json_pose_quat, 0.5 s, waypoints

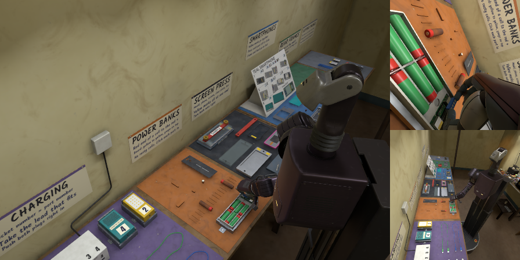R 164 -308 861, -20 -32 -93, 86 -51 -1, 10, tips 14 23 91, 15 53 92, 5 38 54, -9 36 49, -18 35 44. Base. Camera 276 568 1885, 10 -78 -62, -99 -15 2
{"arm": {"position": [0.164, -0.308, 0.861], "rotation": [0.091, 0.852, 0.488, -0.168], "gripper": 0.010, "thumb": [0.014, 0.023, 0.091], "index": [0.015, 0.053, 0.092], "middle": [0.005, 0.038, 0.054], "ring": [-0.009, 0.036, 0.049], "little": [-0.018, 0.035, 0.044]}, "base": [0.000, 0.000, 0.000]}

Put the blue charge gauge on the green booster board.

{"arm": {"position": [0.153, -0.305, 0.859], "rotation": [0.090, 0.854, 0.484, -0.168], "gripper": 0.006, "thumb": [0.014, 0.024, 0.090], "index": [0.016, 0.048, 0.090], "middle": [0.005, 0.037, 0.057], "ring": [-0.009, 0.035, 0.051], "little": [-0.018, 0.034, 0.045]}}
